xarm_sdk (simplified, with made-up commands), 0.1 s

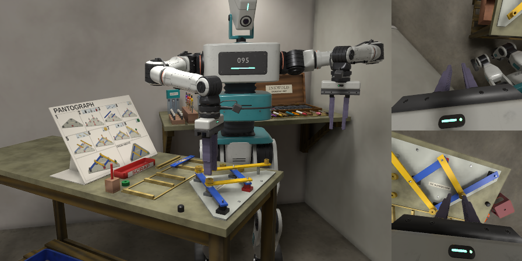R 581 -151 86, 0 0 -100, 92 -39 0, 34. L 351 328 168, 0 0 -100, -32 -95 0, 31. Base. Camera 1601 -176 435, -98 -2 -22, -1 100 -2
right.set_servo_cartesian([580.7, -151.0, 85.5, 179.9, -0.2, 66.8])
right.set_gripper_position(226)
left.set_servo_cartesian([351.5, 328.3, 167.7, 179.9, 0.0, -18.6])
left.set_gripper_position(207)
base.move(0.0, 0.0, 0.0)

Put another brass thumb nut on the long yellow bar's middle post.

right.set_servo_cartesian([535.0, -142.4, 93.3, 180.1, -0.2, 78.6])
right.set_gripper_position(246)
left.set_servo_cartesian([351.1, 328.3, 167.5, 179.9, 0.0, -18.6])
